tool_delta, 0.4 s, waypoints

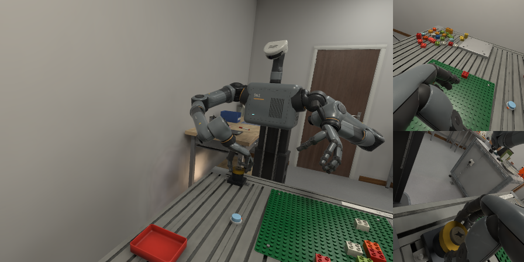R 208 362 859, 2 100 0, 99 -2 13, 48, tips 16 15 124, 27 80 125, 6 79 124, -13 40 62. L 416 224 686, -68 73 -6, -22 -13 97, 96, tips 17 13 122, 29 -106 123, 6 -107 125, -18 -107 121. Base. Camera 426, 1 23 97, 100 -6 0

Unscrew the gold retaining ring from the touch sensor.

R501499502501501403486t502514498i499491499m500492498r500501496 L500501500500500500500i500500500m500500500 B500500500
